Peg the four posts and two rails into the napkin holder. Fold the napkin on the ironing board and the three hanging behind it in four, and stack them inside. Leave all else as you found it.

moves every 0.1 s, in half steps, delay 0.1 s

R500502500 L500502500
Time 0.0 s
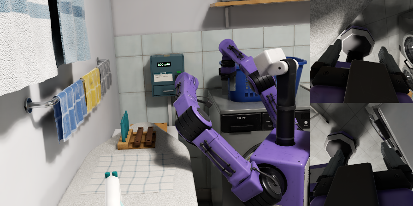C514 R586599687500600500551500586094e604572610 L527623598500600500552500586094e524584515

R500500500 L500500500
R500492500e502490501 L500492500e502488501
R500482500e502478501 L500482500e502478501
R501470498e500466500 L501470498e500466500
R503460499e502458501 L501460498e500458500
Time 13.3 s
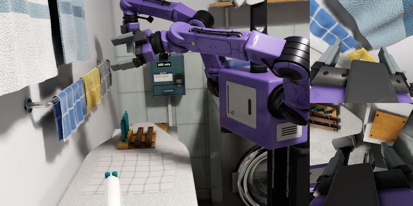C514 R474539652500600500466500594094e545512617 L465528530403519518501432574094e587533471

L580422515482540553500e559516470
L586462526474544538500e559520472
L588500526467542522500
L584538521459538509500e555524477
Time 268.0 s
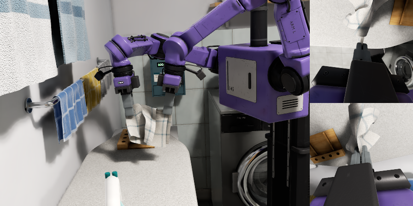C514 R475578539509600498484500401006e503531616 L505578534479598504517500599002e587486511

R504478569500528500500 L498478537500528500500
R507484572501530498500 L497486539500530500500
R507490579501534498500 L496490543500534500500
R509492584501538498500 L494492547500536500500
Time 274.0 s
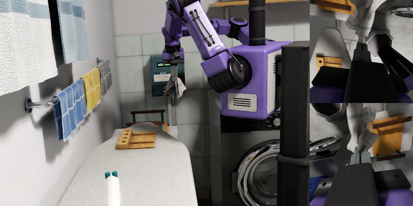C514 R519573683498600490400499506006e601522708 L517572653501598520600501494002e525490563

R460516560500498513500 L460516560500498513500
R450522570501500515500 L451520568499500515500
R445524572500500517500e487532508 L446524570500500519500
R442526569502500520500e480536508 L442526569500498519500
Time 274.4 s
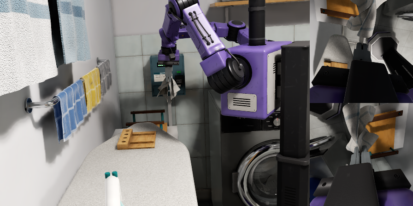C514 R511575694491599490400492505006e600526710 L510575664493598519600508495002e526493573

R440528564502500520500e479538505 L441528566499498521500
R439530559503500522500 L439530561499498521500
R438532557503500522500 L438532557500500523500
R435534552502500524500 L434534551500500523500
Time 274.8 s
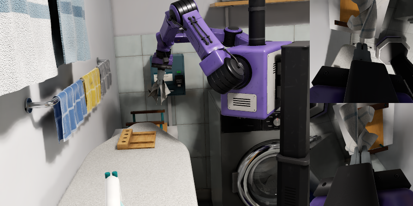C514 R502580705481598490402481505006e596532711 L500580674483597518598518496002e527500586

R434538549502500524500 L434536549500500525500e497550552
R431540546502500526500 L430542548499500527500e484560547
R427546545503500528500 L427546545500500530500e477566543
R427548540502500530500 L427550540500498530500e476570538
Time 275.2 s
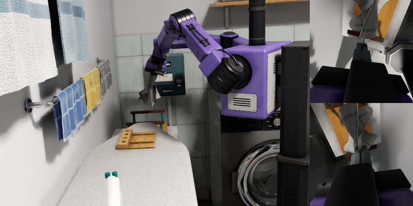C514 R488587715465593491406466504006e591539710 L487587685466593517594535495002e526510597

R429550535502500530500 L431550535500498530500e479572537
R435550528503502528500 L435552528499498527500e481572531
R442552522503502527500 L442554522499500527500e481570525
R445556517502500526500 L445556517500500525500e482568521
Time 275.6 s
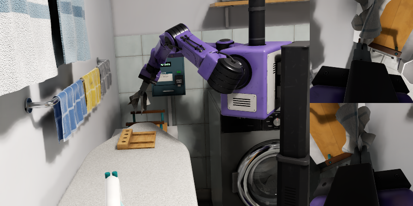C514 R477595721451587491413451504006e586547708 L476595690453587516587548496002e521523603

R449556512502500524500 L449556512500498525500e483568518
R456556510501500522500 L454556510501498522500e488564515
R462552506502502520500 L461554508502498520500e492560512
R473546503501500515500 L471546505501500515500e493550508
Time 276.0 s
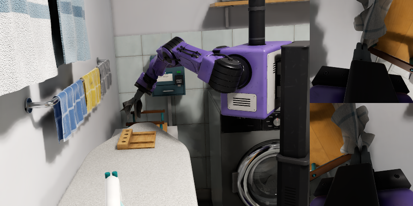C514 R468605724439579492420439504006e582555706 L466605693441579515579561496002e518536607

R480534502502500511500 L480536502500500513500
R489520500 L489522500
R494508498501502504500 L496510499
hold
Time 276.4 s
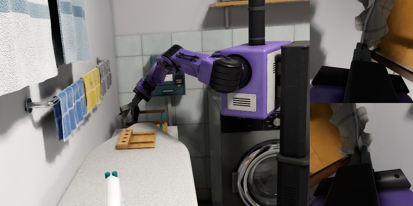C514 R464612724434574493425434503006e580560704 L462612694435574515574567496002e518544609

hold
hold
hold
hold
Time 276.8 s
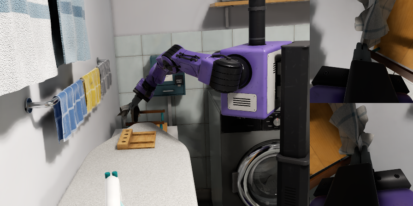C514 R464612724433574493426433504006e580561704 L462612694434574515574567496002e518544608

hold
hold
hold
R493508502501500504500 L494508500501500504500
R487516502501500509500 L487516500500500511500e497518501
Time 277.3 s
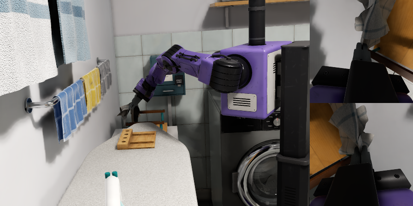C514 R464612724433574493426433504006e580561704 L462612694434574515574567496002e518544608

R481526500501500515500 L481526500501500515500e496532505
R478532501500500519500 L477532500502500520500e499538504
R478536501501500522500 L478536501501500522500e503544503
R482536502501500522500e500524494 L483536500501500522500e507546505
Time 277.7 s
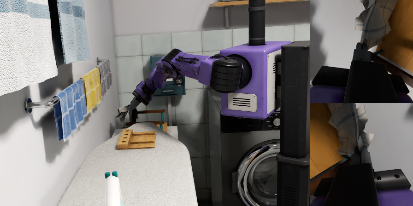C514 R461615724427568493431427503006e580565703 L459615694429568516569573497002e518549609

R487534500502500518500e501536492 L487534500500500517500e504544506
R491530501502500513500 L492532499502500513500
R498528499 L496528499501500509500
R503526499 L504526499
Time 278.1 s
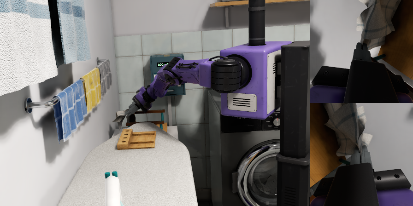C514 R458621724420560493440420503006e579571701 L456621694421560516560580497002e519557610

R513522500 L513522498
R522522499 L522522499e500506500
R530520500 L528520499e496506499
R532520499 L532520499e493506495
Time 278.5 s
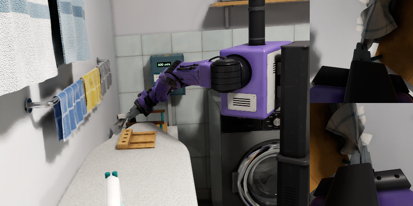C514 R460626724419559493441419503006e581574702 L458626694420558516558581497002e520560610

R535520497 L535520497e492506497
R535524497 L537524498
R539526499 L539526499499498497500
R541526497499500497500 L541526497e504512501
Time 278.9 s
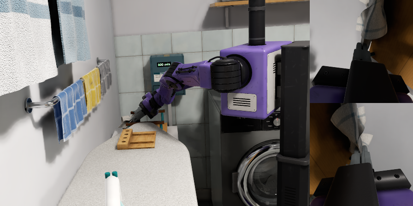C514 R465629724419559494441419503006e588574707 L463629693420558516559581497002e519562609

R545528499 L543526498498498495500e503512499
R543526498499500496500 L544528496e499516497
R541528497 L541526497499498497500e504518499
R539524497499500496500 L539526497499498497500e506516500
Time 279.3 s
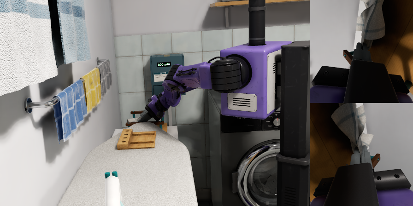C514 R474634723420560494440420503006e595574711 L472634693422560515561579497002e520564610

R539526497 L539526499
R537524498 L537526498501500498500
R537526498499500497500 L537526498501500498500e506510500
R535524497 L534524499499500497500e505516498
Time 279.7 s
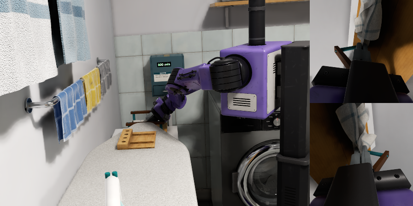C514 R481638723421561494438421503006e601573713 L479638693422561514562579497002e522567610

R534524499499500496500 L534524499499500496500e503520497
R532524499 L532524499e506514500
R530522498 L530522498
R528522497501498498500 L528522499
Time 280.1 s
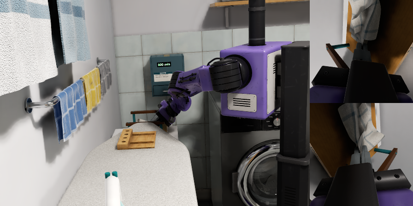C514 R487642723423563493437423503006e605573715 L485642692424563514563577497002e523570610

R523516500 L523516500501500498500
R517512500 L517512500
R509508499 L509508499e499506497
hold
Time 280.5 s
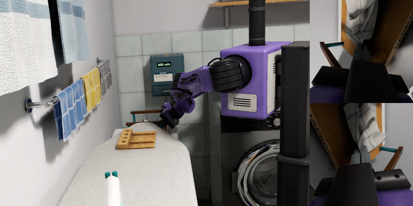C514 R492645723423563493436423503006e609574716 L490645692424564514564577497002e524572610

hold
hold
L500502500
hold
R500502500
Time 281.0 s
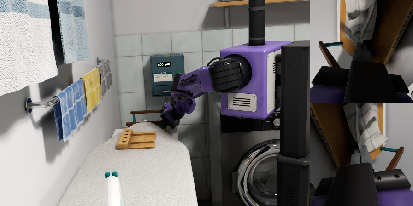C514 R492645722423564493436423503006e609574716 L491645692424564514564577497002e524573610

hold
R500502500500500500508 L500502500500500500510
R497502501 L498502499
R496500501500500500516 L496500501500500500511
R497502501 L494498500
R500504500499500497509 L496500501498500499510
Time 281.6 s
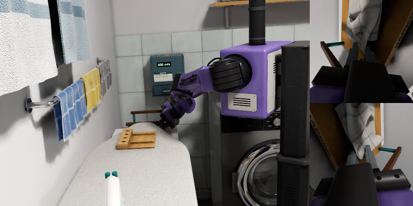C514 R491644722423563493437422502021e608574716 L490644692424563514564577497020e524572610

R497500501 L494496500
R500504500 L498498499
R502502501 L500498500
R506502500 L502498501
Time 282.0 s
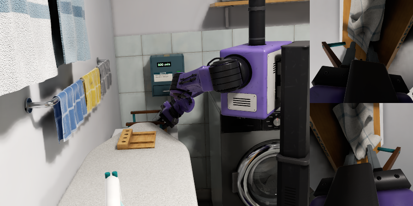C514 R490643722423563493437423503029e608573716 L489644692424563514564577497030e523571610

R511500500 L506498500
R513498500 L513498500
R515496501 L515496499
R515496499 L517496500
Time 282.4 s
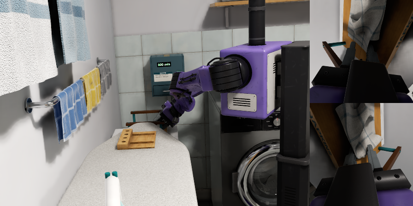C514 R492643722423564493436423503030e609572716 L490643692424564514564577497030e523571610

R524494498 L522494499
R530492498 L530492498
R537488498e538484511 L539490497e495498496
R537490498e539486509 L539490499e496506494
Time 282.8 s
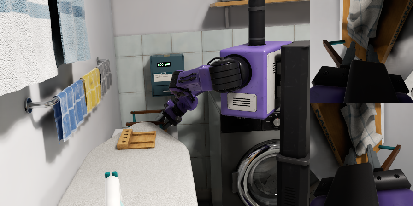C514 R496642722423564493436423503030e613570718 L494641692424564514564577497030e523569610

R526492498e528490505 L526494498e497508497
Re514494503 Le499502497
hold
hold
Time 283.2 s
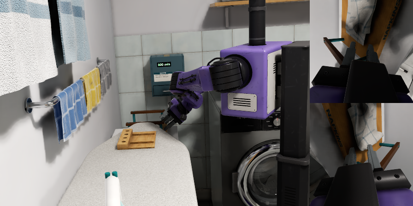C514 R501640722423564493436423503030e618568719 L500640692424564514564577497030e523570610

hold
R498494499501500498500 L507476498501500503500
R496486499499500496500 L512450496503502503500
R494478498500500494500 L515430493502502505500
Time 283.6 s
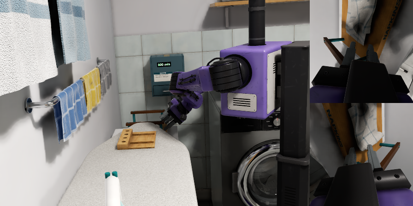C514 R501640722423564493436423503030e618568719 L500639692424563514564577497030e522570610

R493480495500500494470 L512428489502502505500e471458492
R483482488501502492500 L506426483501500504500e469458487
R471484481502502488500 L498424476500498506500e466452482
R462486476501502485500 L491422471498498506500e465448479
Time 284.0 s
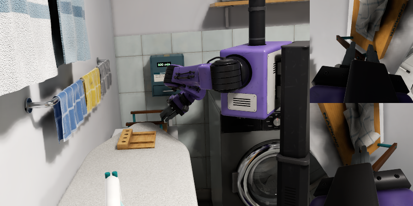C514 R500636722426566493433426503004e616564719 L502627690422561516562579497030e517562608

R458488475501502485500 L488422468498498506500
R460488475501504485500 L488420468498498506500
R460488474503502486500 L487420466498498506510e469446472
R462500474503502486500 L481426457498498506500e467448467
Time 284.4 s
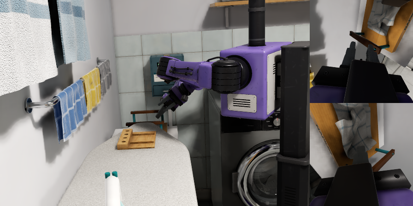C514 R493633717431573494427432504000e607561718 L501612685420559515559581497030e511552604

R464516470503502486500 L471432450498496506500e463452460
R464526469503502486500 L465436443498496506500e463448453
R464528469503502486500 L461438442498496506500e463454449
R466528469501502485500 L462438440500498506500
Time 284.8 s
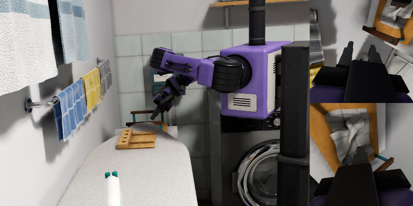C514 R486634712439579497421439504000e597560714 L496597676418556514556583497040e504543597

R466526469501502485500 L463438441498498506500
R466526469503502486500e444514466 L463436441498496506500
R467526472502502488500 L463438441498496506500
R477526481 L463438441498496506500e477462439
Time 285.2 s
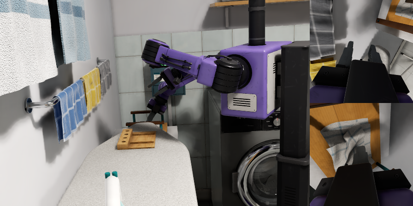C514 R479639706447585498415447504000e586561708 L490585665416553513553585497040e498534587

R488522492501500496500 L464440445498498506500
R497522497 L475460462
R500522500 L489482482499498502500
R498522499
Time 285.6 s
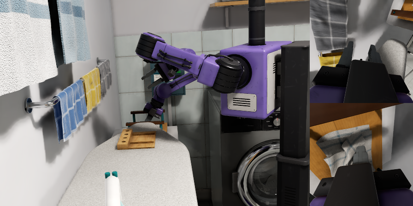C514 R476643703450587499413450504000e581564704 L483574655414550512550587497040e494528576

R497522501
hold
R500508500 L498504499
hold
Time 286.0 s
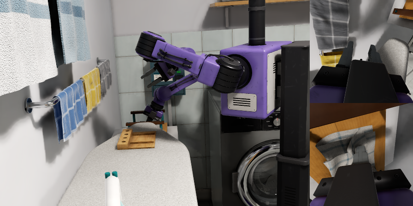C514 R476646703450587499413450504000e580566703 L483573655414550511550587498040e494527576

hold
hold
hold
hold
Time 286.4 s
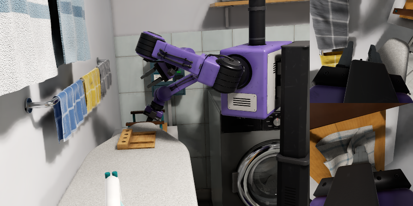C514 R476646703450586499414450504000e580566703 L483574655414550511550587498040e494527576

R496504501 L500502500
R491504501
R487504500
R485504499
R484504499
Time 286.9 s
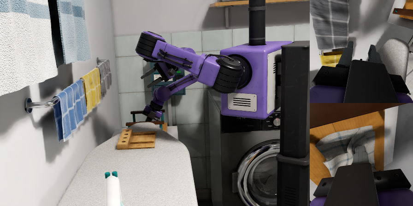C514 R474646703450587499414450504000e579566702 L483574655414550511550587498040e494527576

R485504499
R485504501
R485504499
R485504501
